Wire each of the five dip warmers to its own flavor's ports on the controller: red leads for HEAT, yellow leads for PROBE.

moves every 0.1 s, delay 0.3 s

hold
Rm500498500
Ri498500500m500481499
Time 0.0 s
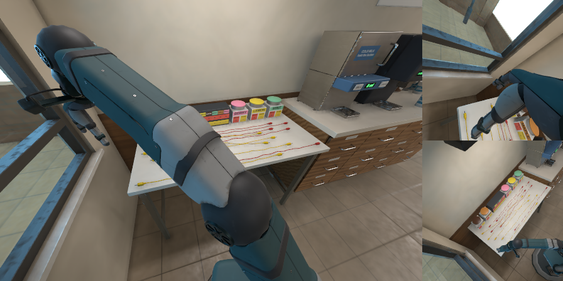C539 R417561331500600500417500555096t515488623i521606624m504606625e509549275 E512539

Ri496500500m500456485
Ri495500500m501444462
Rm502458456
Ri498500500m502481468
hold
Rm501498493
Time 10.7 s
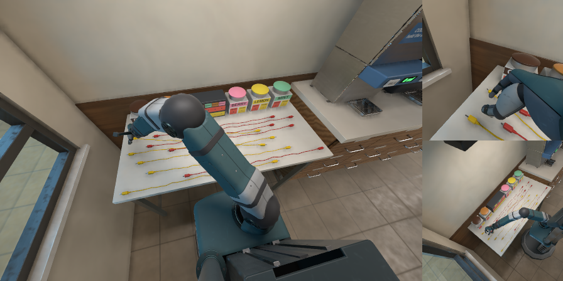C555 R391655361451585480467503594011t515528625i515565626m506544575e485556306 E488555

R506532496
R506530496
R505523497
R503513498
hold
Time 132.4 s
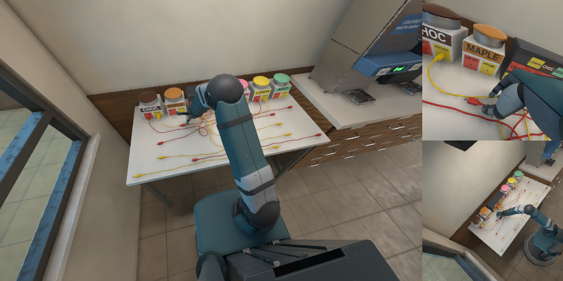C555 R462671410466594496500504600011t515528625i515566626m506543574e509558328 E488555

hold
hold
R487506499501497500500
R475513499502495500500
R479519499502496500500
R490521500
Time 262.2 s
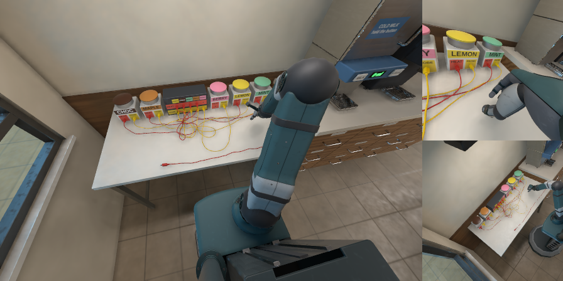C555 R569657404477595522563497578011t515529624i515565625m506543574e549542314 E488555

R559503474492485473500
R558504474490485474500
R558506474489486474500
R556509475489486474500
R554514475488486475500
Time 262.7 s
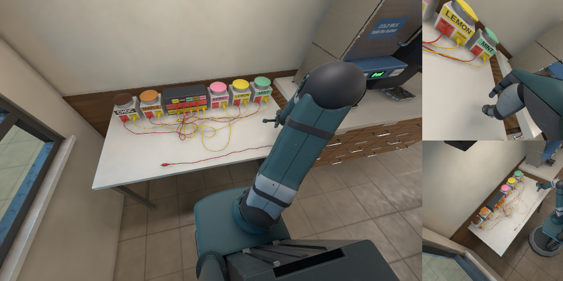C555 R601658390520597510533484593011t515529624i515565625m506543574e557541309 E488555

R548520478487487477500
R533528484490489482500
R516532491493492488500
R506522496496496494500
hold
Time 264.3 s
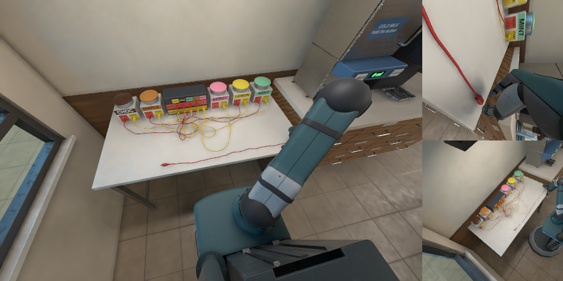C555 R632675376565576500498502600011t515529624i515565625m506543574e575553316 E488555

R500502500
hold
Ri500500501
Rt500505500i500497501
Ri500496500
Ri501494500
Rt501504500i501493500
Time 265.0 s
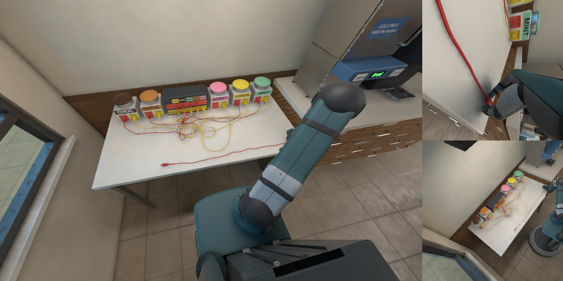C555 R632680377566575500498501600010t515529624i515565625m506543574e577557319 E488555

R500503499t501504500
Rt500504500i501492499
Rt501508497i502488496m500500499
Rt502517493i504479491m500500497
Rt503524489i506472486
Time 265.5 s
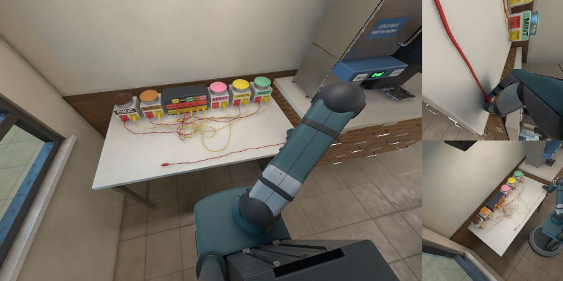C555 R632679377566575501498501600003t515534625i515561627m506543574e577557319 E488555

Ri505473487m500500497
Ri505473488m500500497
Rm500500497
Rm500500497
hold
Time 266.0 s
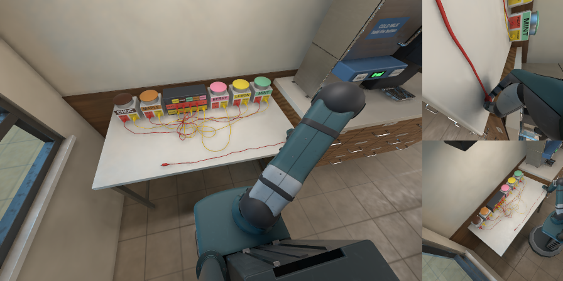C555 R632679377566575501498501600000t515536623i516559626m506544571e577557319 E488555

R500501498t502522491m500500497
R500489499498499500500
R497476501497498500500
R487468510496494498500m500500497
R476468519494489497500t501516494i503480492
R467475527493485496500t501509497i502487495
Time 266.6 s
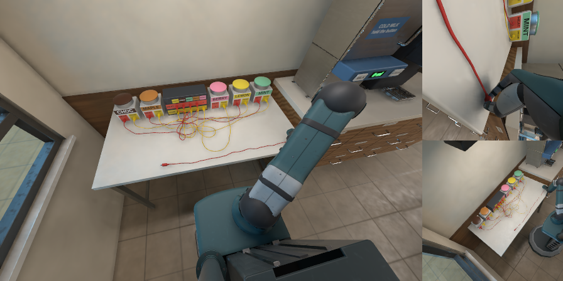C555 R632678376566575500497502600000t515536623i516559626m506544566e576556318 E488555

R461483531492483495500t501510497i502485495m500501499
R456490530492481495500t501514496i502483494
R453493528492481495500t502517494i503481493
R450495525493481495500t502520492i504479491
R448496521493481495500t503522491i505476490
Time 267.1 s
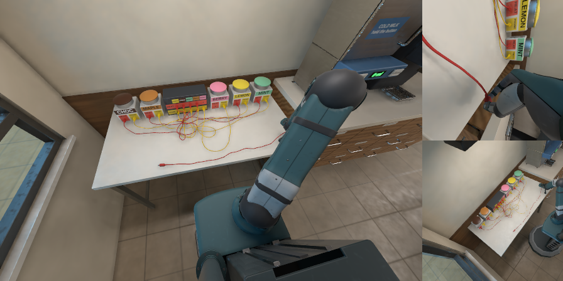C555 R619664387570572507476514596001t515535624i516559626m506544563e565547315 E488555

R447498518493480494500t503524490i504474488
R446499516494480494500
R445499514494480494500
R445499512494481494500
R445500510495481494500
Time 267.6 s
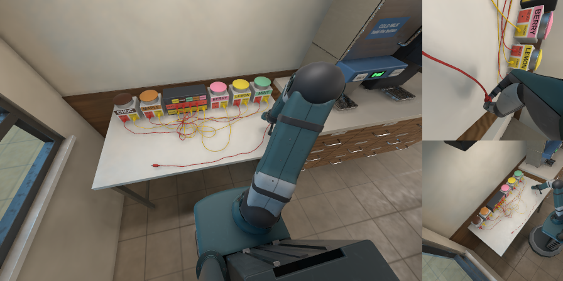C555 R593661400572566523447530579001t515536624i516559626m506545563e554545317 E488555

R445501510495480494500
R445501510495480494500
R445502510496480494500
R445503510496480494500
R445503511496480493500
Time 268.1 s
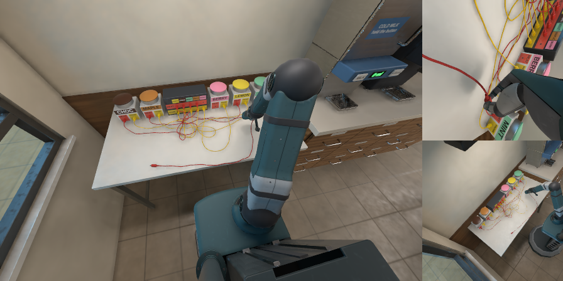C555 R565660407567561542427545551001t515536624i516559626m506545563e544544318 E488555

R446505511496480493500
R446507512497481493500
R447510514497481494500
R449514515497482494500
R453517520497483494500
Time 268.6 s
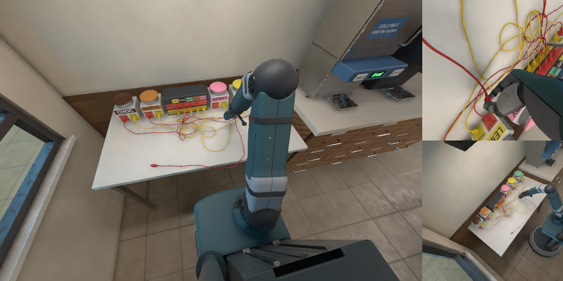C555 R537662413555557561420558518001t515536624i516559626m506545563e533546322 E488555

R459519525498485494500
R471518527499490496500
R483515525499495498500
R492509517500497499500
R496504508
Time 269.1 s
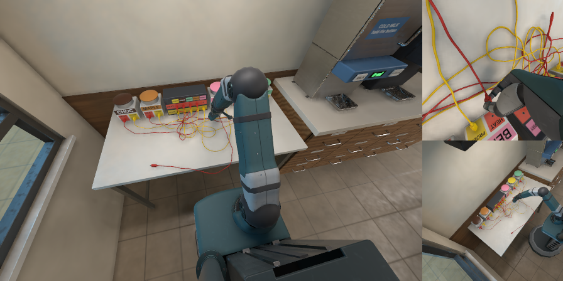C555 R511670424540555573427567490001t515536624i516559626m506545563e523556331 E488555

R498501502t503521492i505477490
Rt502513496i503484494m500500499
Rt501510497i502487496
hold
hold
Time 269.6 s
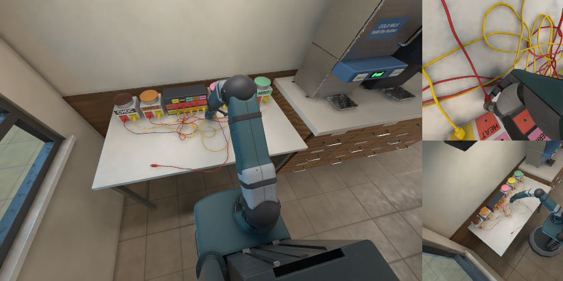C555 R507674432538554575429569486001t515536624i516559626m506545563e520563337 E488555

R504501511501502501500
R508501522502504502500
R507502525502503501500
R504501522502502501500
R501500515
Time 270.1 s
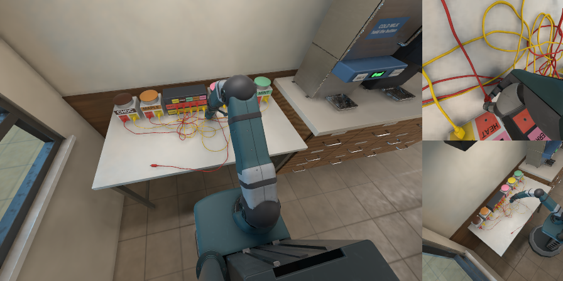C555 R507674434538554575429569487002t515535624i516559626m506545562e521564338 E488555

R500500509
R499500506
hold
R499500502t501512496i503486495m500500501
Rt501515495i503483494
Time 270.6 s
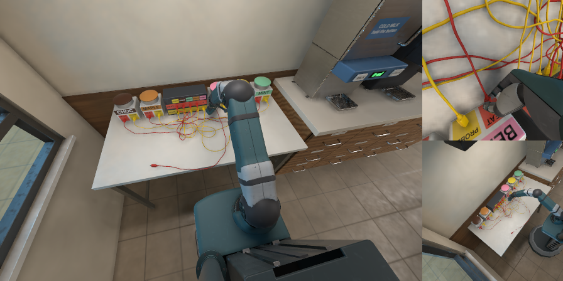C555 R509675443540553575427568491002t515535624i516559626m506545562e521570342 E488555

Rt501518494i503481492
R500500501t501520493i503479491
Rt502524491i505475489
R500499502499499499500t502525489i505475488
R500499504497497497500
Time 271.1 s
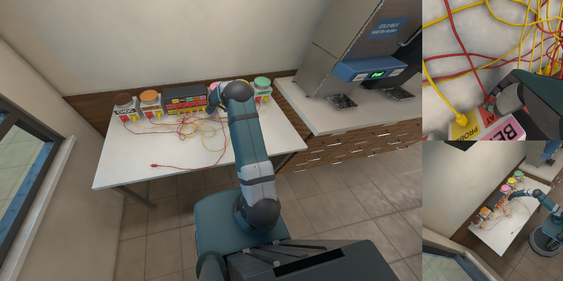C555 R509675444540553575427568491002t516535624i516558626m506545563e521571342 E488555

R500499505497497497500
R500499506498498498500t501523490i505474488
R500499508498498498500
R500498508499497498500
R500498509499498498500
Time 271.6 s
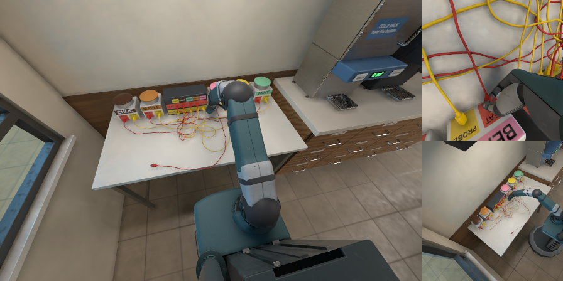C555 R509675445539554574429570487001t517536624i516559626m506545563e521572343 E488555

R499498509
R499500509500499500500
R500500508
R500500508
R499500508501500500500
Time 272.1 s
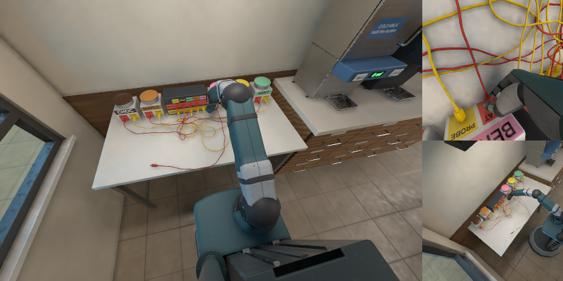C555 R508674447539556573432571482001t517536623i516559626m506545563e521574344 E488555

hold
R500500508
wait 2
R500500505t500512496i502486495
R501500503t500499500i500499500
R501500501t500498500i500502500
R501501500t500496500i500504500
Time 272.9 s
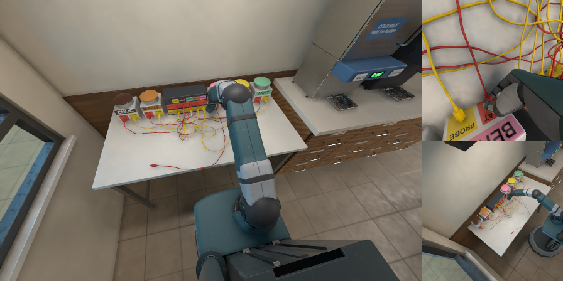C555 R508674447539556573432571481000t518536623i516559626m506545563e521575345 E488555

Rt499494500i500506499m500500502
Rt498493501i499505499m500500504
Rt497496501i499503500m500499504
Ri499500500m500499507
R499498498m500500505
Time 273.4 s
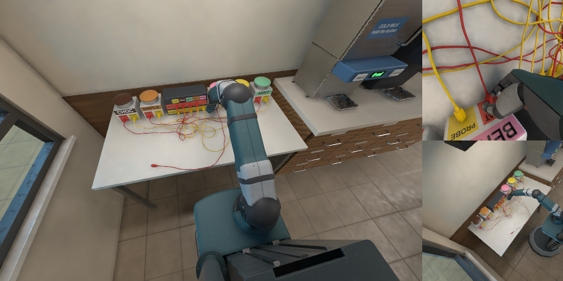C555 R509675447538556574432571482008t518531624i516564626m507545564e521574344 E488555

R494491489500501501500
R488484478500504504500m500500502
R481479468500511509500m500500502
R475478463500517514500
R472481462499521517500m500500502
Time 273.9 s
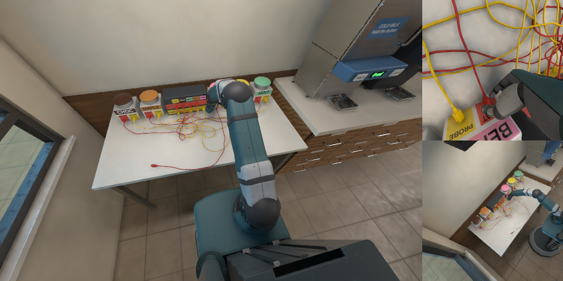C555 R507672443538556573431570483012t515528624i515566625m507544571e521572342 E488555

R472484464499523519500
R472488466498524520500
R471490467497523520500
R470492468497523521500
R470493468496523521500
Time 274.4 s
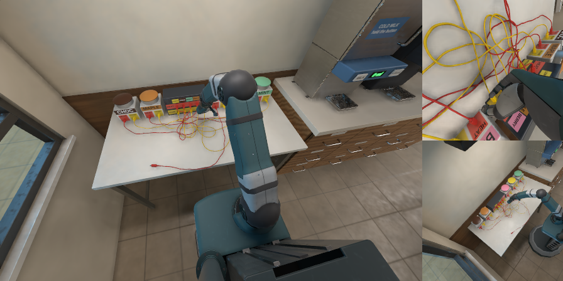C555 R494663424544568559412547510012t515528624i515566625m507544574e517556330 E488555

R470494468495522522500
R470494467495522522500
R471495467494521522500
R470496467494520523500
R470497468493520523500
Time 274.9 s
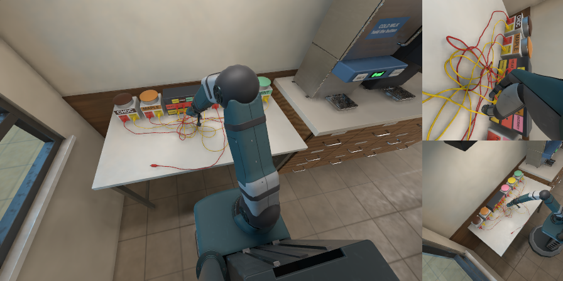C555 R478659406533587536413514546012t515528624i515566625m507544574e515548319 E488555

R470497468492520523500
R471497467491519523500
R471497467490518524500
R471498466490518524500
R471498466489517524500
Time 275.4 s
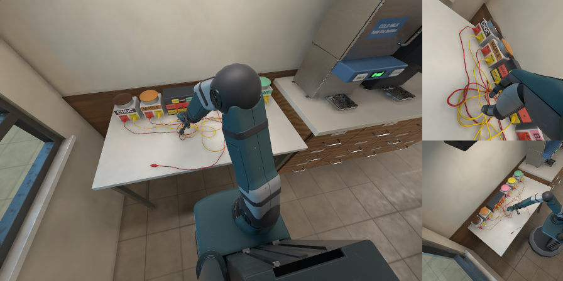C555 R462658388503598517436489576011t515528624i515566625m507544574e513543311 E488555

R471498466488516524500
R471498466486515524500
R472497466485515524500
R473497467485514523500
R475497470486511520500
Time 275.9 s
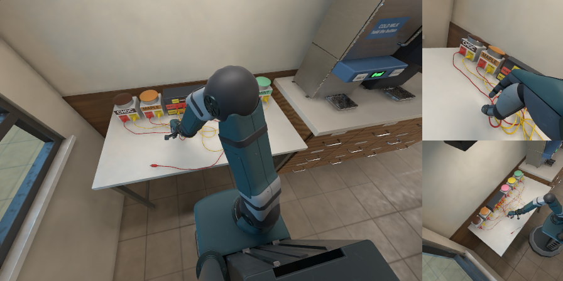C555 R445656370463593503469485594011t515528624i515566625m507544574e510541304 E488555

R479498475488509517500
R488499485493505510500
hold
R499500498
hold
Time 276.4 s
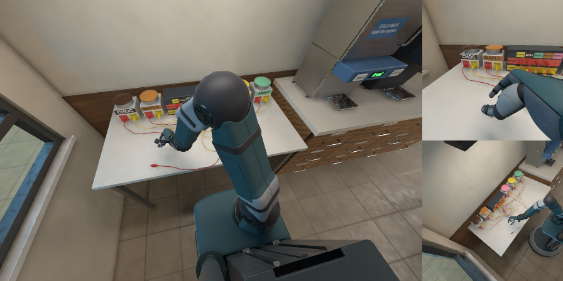C555 R432654355432573493493502600011t515528624i515566625m507544574e505541300 E488555

R499500499500500500500
hold
B495500500
B483500500
R501499499 B469500500
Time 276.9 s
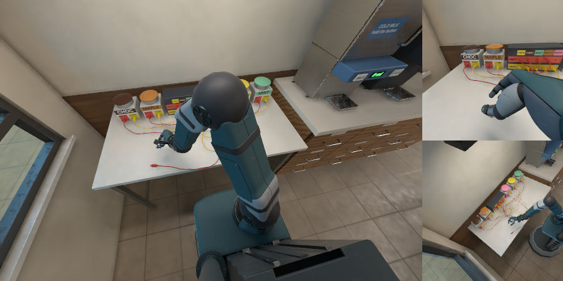C555 R431654354431572493493503600011t515528624i515566625m507544574e504541300 E488555

B461500500
B463500499
B474500499
hold
hold
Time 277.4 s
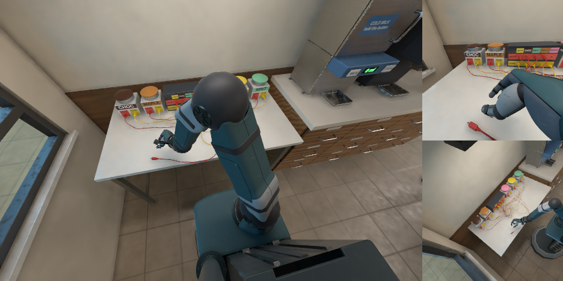C555 R431654354431572493493503600011t515528624i515566625m507544574e504541302 E488555

hold
hold
hold
hold
R500510501
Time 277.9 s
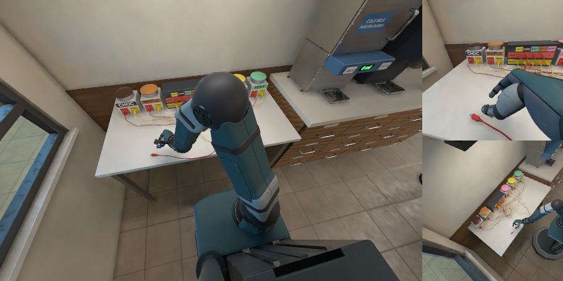C555 R432654354431572493493503600011t515528624i515566625m507544574e505541300 E488555

R500520500
R500529500
R500532501
R500529501
R500524500
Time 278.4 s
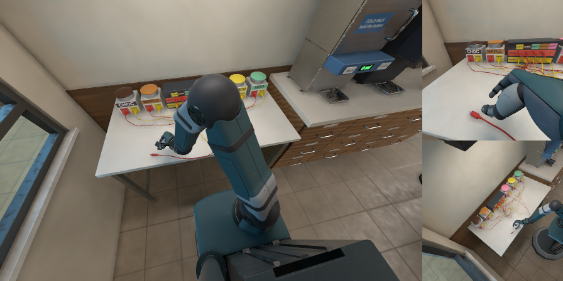C555 R431660354431572493493503600011t515528624i515566625m507544574e502543302 E488555

R500514500
hold
hold
R501500500
hold
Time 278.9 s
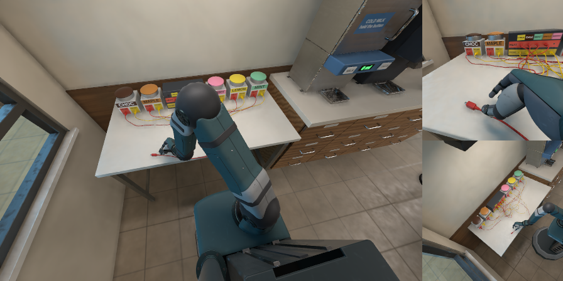C555 R431672354431572493493503600011t515528624i515566625m507544574e494552310 E488555

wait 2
R489502498500498500500
R478505496500496500500
R472510495499496500500
R473513496499496500500
R482515497
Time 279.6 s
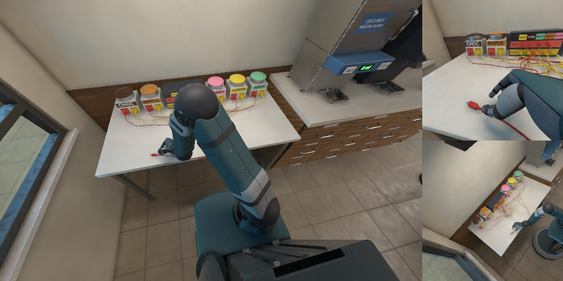C555 R428672354431572492491503600011t515528624i515566625m507544574e493553310 E488555

R493516498
R499510499
hold
hold
Rt500505500i500496500
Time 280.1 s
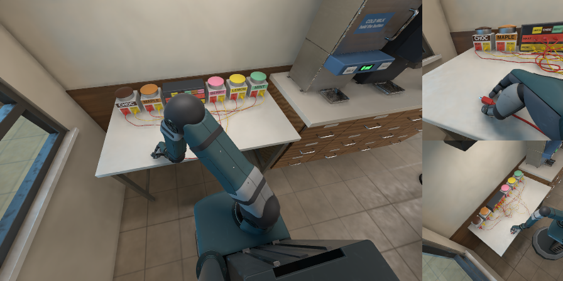C555 R419679352431572488487504599011t515528624i515565625m507544574e485560311 E488555

hold
Rt500505500i500496500
Rt500505500i500495500
Rt499505500i500495500
Rt500501500i500499500
Rt501509496i502490496m500500499
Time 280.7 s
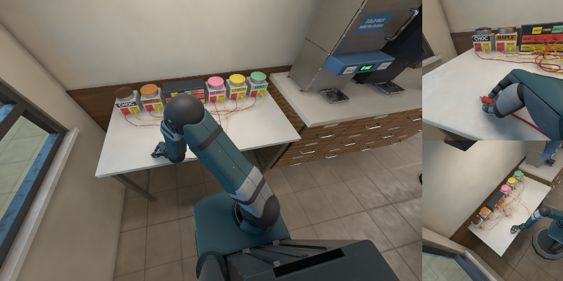C555 R419679352431572488487504599005t515533625i516562625m507544574e485560312 E488555

Rt502519492i503481492m500500497
Rt503525489i504475489
Ri504477490m500500497
Rm500500497
Rm500500497
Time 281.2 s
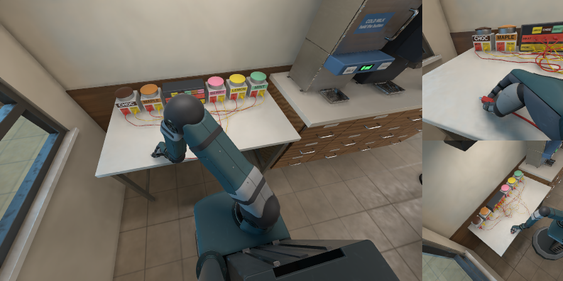C555 R419680352431572488487504599001t516535624i516559625m507544573e485560312 E488555

Rm500500497
hold
R501499500m500500497
R501488500499501500500
R501474503498502501500t503520492i504479491m500500497
R507466515495507502500t501512496i502486495m500500497
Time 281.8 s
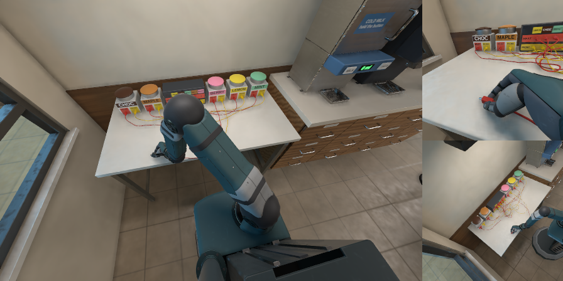C555 R419680352431572488487504599000t515536624i516559625m507544567e485560312 E488555

R513467529492512502500t501509497i501490496
R517475541490516503500m500501498
R521483547489518504500t502511497i502488496
R526489548489519505500t502514496i503485495
R530492547490519505500t502516494i503483494
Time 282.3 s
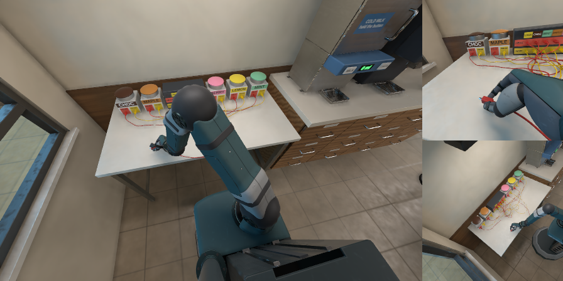C555 R422667358429569490496511599001t515536624i516559625m507544563e493552309 E488555

R534494545490520505500t502519493i503481492
R537495544490520505500t503521492i503478491
R540497543491520505500t503523490i504476489
R541498541491520506500
R542498540491520506500
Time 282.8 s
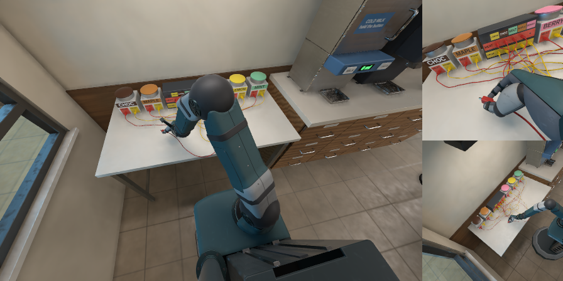C555 R435661383421562503528531591001t515536624i516559625m507545562e502550314 E488555

R543498538491520506500t504522491i501476489
R543498538492520506500
R543498539493520506500
R542498539493520506500t508521491
R541497539493520506500
